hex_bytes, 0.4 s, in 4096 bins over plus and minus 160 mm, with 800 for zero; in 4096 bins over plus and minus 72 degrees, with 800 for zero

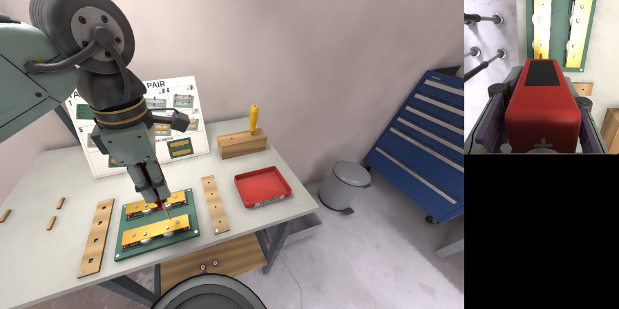R -151 273 216, -1 100 1, -32 -1 95, 42. Base. Head -18 43. Camera 486, 0 68 74, 100 0 0

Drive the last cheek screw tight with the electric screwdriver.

77B7F88248037FC821BF2800800800800800
